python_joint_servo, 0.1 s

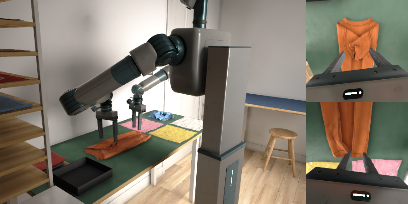R joints 73 19 -110 93 -109 65 -7, 553 -48 836, 1 2 -100, 100 -3 1, 47. L joints 46 43 -72 109 60 -88 -14, 489 229 850, -6 -1 -100, 96 26 -7, 97. Torso joints 856. Base. Camera -621 980 1396, 68 -69 -24, -71 -71 2
right.servo_j([1.278, 0.332, -1.917, 1.619, -1.909, 1.133, -0.128])
right.gripper.move(0.047)
left.servo_j([0.803, 0.759, -1.256, 1.897, 1.045, -1.532, -0.243])
left.gripper.move(0.097)
torso.move(0.856)
base.move(0.000, 0.000, 0.000)

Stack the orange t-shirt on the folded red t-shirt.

right.servo_j([1.257, 0.377, -1.905, 1.743, -2.062, 1.149, 0.184])
left.servo_j([0.814, 0.696, -1.225, 1.867, 1.045, -1.591, -0.051])
left.gripper.move(0.094)
